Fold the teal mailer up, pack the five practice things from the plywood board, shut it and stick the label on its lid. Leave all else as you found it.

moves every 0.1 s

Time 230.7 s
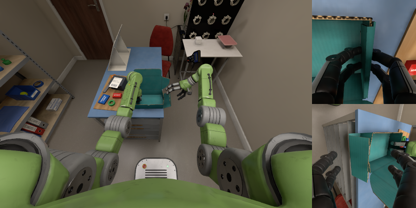C558 R537658369434575492425434494109t518438647i518562647m482562647r482438647e564607297 L462679371485599506401486497002t519509646i518490646m482491645r482509646e462618290 E500557

R506512498500500516500
R502515498500500514500
R499517499500499512500
R497518499499499512500
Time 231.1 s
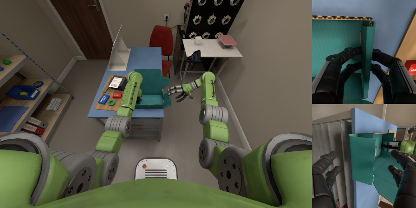C558 R538664369421561491440420494109t518438647i518562647m482562647r482438647e569609300 L462679371485599506401486497002t519509646i518490646m482491645r482509646e462618290 E500557

R497519499499500512500e508511511 Le500498502
R497518499500500511500
R498512498
hold
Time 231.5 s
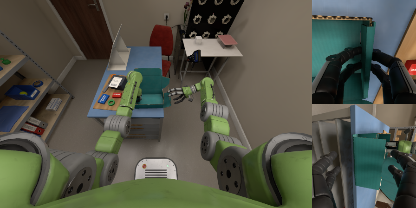C558 R537669369414550490450413494109t518438647i518562647m482562647r482438647e571611304 L462678371485599506401485497002t519509646i518490646m482491645r482509646e462617289 E500557

hold
R499498498500500500500
L499499499
hold
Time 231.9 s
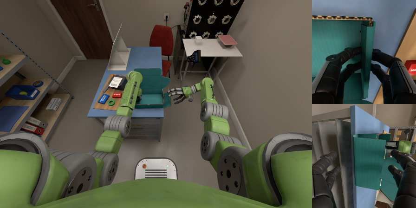C558 R537668369414550490450413494109t518438647i518562647m482562647r482438647e572611304 L462678371485599506401486497002t519509646i518490646m482491645r482509646e462617290 E500557

hold
hold
R498499498 L499499498
hold
R498498498 L499499498
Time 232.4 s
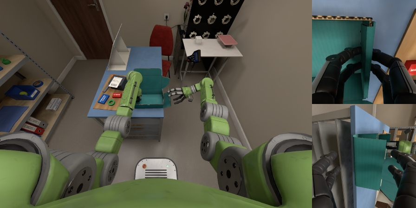C558 R536669369414550490450413494109t518438647i518562647m482562647r482438647e571611304 L462678371485599506401486497002t519509646i518490646m482491645r482509646e462617290 E500557

R499498498
hold
hold
R485499500500498502500
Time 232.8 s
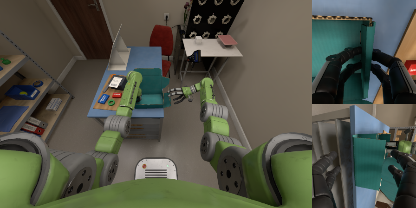C558 R536668369414550490450413494109t518437647i518562647m482562647r482438647e571611304 L462678371485599506401485497002t519509646i518490646m482491645r482509646e462617290 E500557

R471498500500496503500t500502500i500498500m500498500r500501499
R469497500500497503500t500505501i500495501m500495501r500503501
R478496499500499502500t500509501i500488502m500488502r500510502
R484496498500500502500t500503500i500498500m500498500r500503500
